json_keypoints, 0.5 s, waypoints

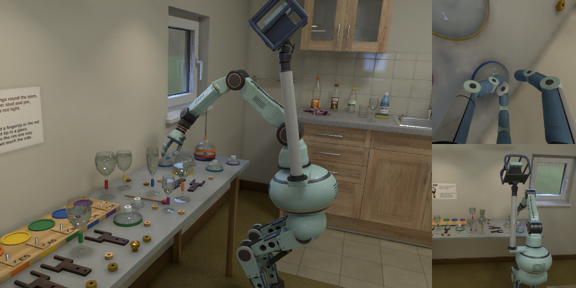R 595 109 58, 27 50 -82, 89 20 41, 30, tips 0 -10 147, 25 14 147, -26 15 147. Base. Camera -322 1780 611, 34 -91 -24, -93 -36 4
{"arm": {"points": [562.6, 49.7, 157.0, 573.2, 104.4, 47.9, 617.1, 114.3, 68.4], "thumb": [0.0, -9.7, 147.4], "index": [24.8, 14.1, 146.5], "middle": [-26.1, 14.8, 147.0]}, "base": [0.0, 0.0, 0.000]}

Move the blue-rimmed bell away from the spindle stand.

{"arm": {"points": [561.5, 49.2, 153.3, 578.7, 105.4, 47.2, 609.7, 112.4, 61.6], "thumb": [0.0, -6.4, 145.2], "index": [25.0, 14.2, 147.0], "middle": [-19.3, 9.8, 144.7]}, "base": [-0.1, 0.2, 0.000]}
